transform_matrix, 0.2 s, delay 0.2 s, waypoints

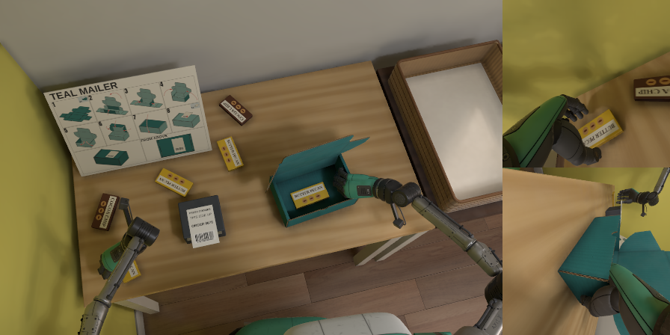R 599 -148 833, 70 8 -71, -18 98 -7, 4, tips 14 44 123, 21 62 123, 4 63 124, -12 63 121, -27 63 110. L 373 525 843, 0 0 -100, 44 -90 0, 65, tips 15 -6 125, 21 -88 126, 4 -86 125, -13 -87 122, -27 -86 110. Base. Camera 134 163 2121, 37 -1 -93, -3 -100 0
right matrix: -0.695 -0.184 0.695 0.599 -0.181 0.980 0.078 -0.148 -0.696 -0.071 -0.714 0.833; gripper: 0.004; thumb: 0.014 0.044 0.123; index: 0.021 0.062 0.123; middle: 0.004 0.063 0.124; ring: -0.012 0.063 0.121; little: -0.027 0.063 0.110
left matrix: 0.899 0.438 0.001 0.373 0.438 -0.899 0.005 0.525 0.003 -0.004 -1.000 0.843; gripper: 0.065; thumb: 0.015 -0.006 0.125; index: 0.021 -0.088 0.126; middle: 0.004 -0.086 0.125; ring: -0.013 -0.087 0.122; little: -0.027 -0.086 0.110
base: 0.000 0.000 0.000

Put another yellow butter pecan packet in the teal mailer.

right matrix: -0.706 -0.182 0.684 0.598 -0.180 0.981 0.076 -0.148 -0.685 -0.070 -0.725 0.823; gripper: 0.000; thumb: 0.020 0.080 0.101; index: 0.020 0.047 0.118; middle: 0.005 0.054 0.120; ring: -0.012 0.057 0.119; little: -0.027 0.063 0.109
left matrix: 0.904 0.427 0.002 0.374 0.427 -0.904 0.005 0.523 0.003 -0.003 -1.000 0.814; gripper: 0.053; thumb: 0.015 -0.012 0.125; index: 0.021 -0.082 0.126; middle: 0.004 -0.078 0.125; ring: -0.013 -0.079 0.122; little: -0.028 -0.085 0.109
base: 0.000 0.000 -0.001
